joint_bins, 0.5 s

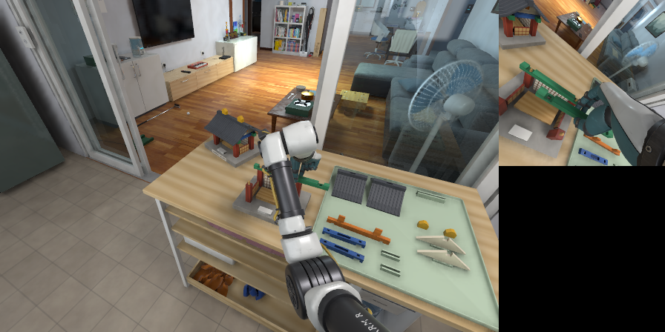R joints 45 5 84 -20 -97 33, 596 -331 164, 0 0 -100, 73 -68 0, 11, tips 15 33 124, 24 59 126, 7 59 125, -10 42 56, -22 41 51. Torso joints 354. Base. Camera 93 -27 630, 77 -22 -60, -27 -96 1

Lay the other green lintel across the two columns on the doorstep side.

131 92 105 94 144 141 0 128 128 128 128 128 128 128 128 128 128 128 128 128 128 128 128 128 128 128
